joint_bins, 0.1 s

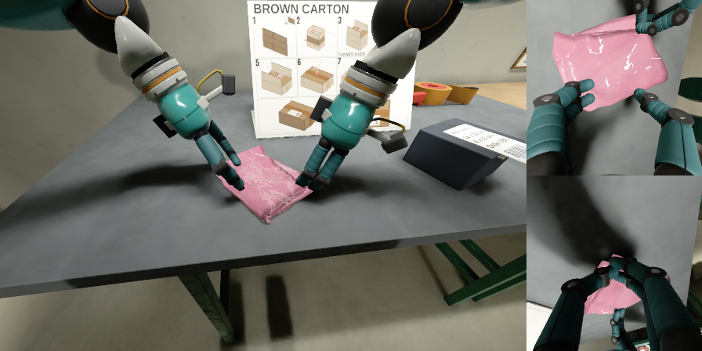R joints 90 59 -100 109 89 -44 -87, 424 -119 17, 3 30 -95, -90 43 11, 0, tips 0 -2 142, 12 1 143, -12 5 145. L joints 82 45 -84 92 101 -52 69, 447 11 32, -9 -46 -88, -97 -18 19, 56, tips 0 37 146, 12 -36 146, -12 -36 146. Torso joints 474. Base. Head -7 40. Camera 192 -10 236, 76 -9 -65, -12 -99 0

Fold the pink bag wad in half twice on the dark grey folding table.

129 129 129 129 129 127 128 0 128 128 128 128 128 128 128 129 129 128 128 128 128 128 128 128 115 128 128 128 128 128 128 128 128 128 128 128 128 128 128 128
